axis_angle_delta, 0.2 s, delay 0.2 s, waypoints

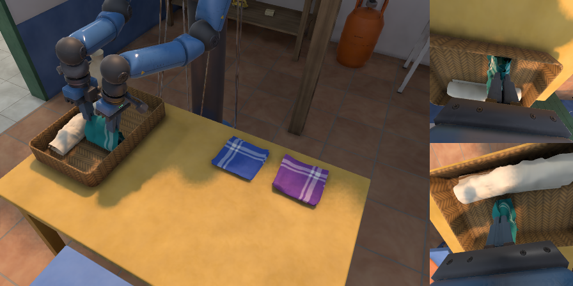R 535 -66 117, 7 0 -100, -100 0 -7, 3. L 536 34 116, 7 -24 -97, 100 0 7, 8. Base. Camera 1028 649 810, -61 -32 -72, -48 88 2

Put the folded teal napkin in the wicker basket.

right position: 1.4 0.0 -1.1; rotation: 0.02 -0.99 0.16 0.6; gripper: 0.0
left position: 1.3 0.0 -1.2; rotation: -0.04 -1.00 -0.01 1.0; gripper: 0.4
base: 0.0 0.0 0.0
